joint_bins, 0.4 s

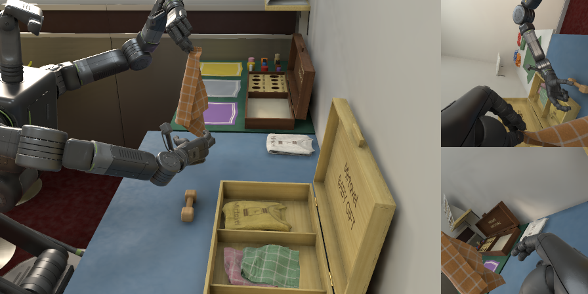R joints 116 35 -130 81 -134 -38 -41, 602 -38 975, -30 94 -15, 95 30 0, 73, tips 15 3 124, 23 91 126, 6 91 125, -10 40 66, -22 39 60. L joints 107 34 -43 74 106 -83 -64, 581 132 1202, 59 -30 -75, 23 95 -20, 0, tips 12 -38 125, 23 -49 125, 7 -51 125, -10 -43 56, -22 -42 51. Torso joints 182. Base. Camera 796 -1199 1561, -8 88 -47, 100 8 -1

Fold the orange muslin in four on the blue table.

121 96 125 91 118 97 149 99 128 139 128 128 115 128 128 116 128 128 128 128 128 128 128 128 128 128 128 128 128 128 0 128 128 128 128 128 128 128 128 128 128 128 128 128 128 128 128 128 128 128
